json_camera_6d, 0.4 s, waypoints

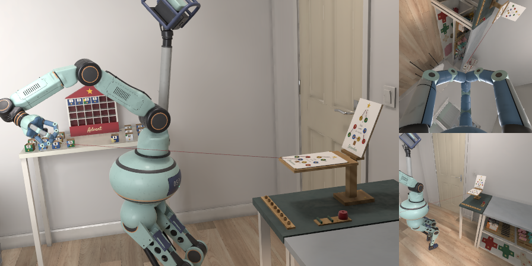R -545 20 1764, 84 44 -33, 29 -87 -41, 0, tips 0 -6 132, 6 4 133, -5 4 132. Base. Camera 1517, -7 -97 -24
{"arm": {"position": [-0.545, 0.020, 1.764], "rotation": [0.461, -0.247, 0.852, 0.292, -0.865, -0.408], "gripper": 0.000, "thumb": [0.000, -0.006, 0.132], "index": [0.006, 0.004, 0.133], "middle": [-0.005, 0.004, 0.132]}, "base": [0.000, 0.000, 0.000]}

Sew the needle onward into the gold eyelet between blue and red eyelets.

{"arm": {"position": [-0.535, 0.022, 1.750], "rotation": [0.462, -0.246, 0.852, 0.293, -0.864, -0.409], "gripper": 0.000, "thumb": [0.000, 0.000, 0.127], "index": [-0.006, -0.002, 0.123], "middle": [0.003, -0.003, 0.125]}, "base": [0.000, 0.000, 0.000]}
